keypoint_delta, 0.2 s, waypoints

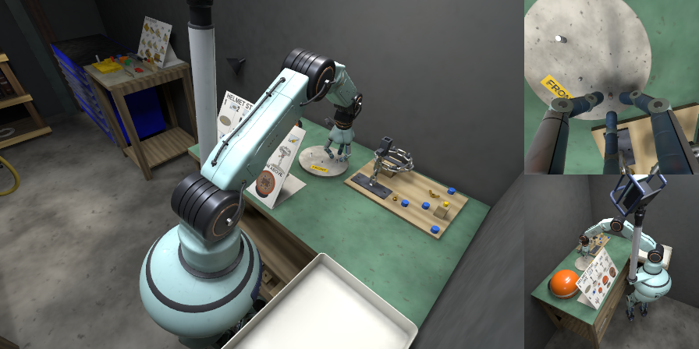R 304 680 885, 6 100 8, 100 -5 -2, 28, tips 0 -22 147, 19 10 146, -19 11 147. Base. Camera 738, -1 66 75, 100 1 0

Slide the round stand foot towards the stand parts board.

R500509500504500500496500500t500503499i498499499m503498499 B500500500
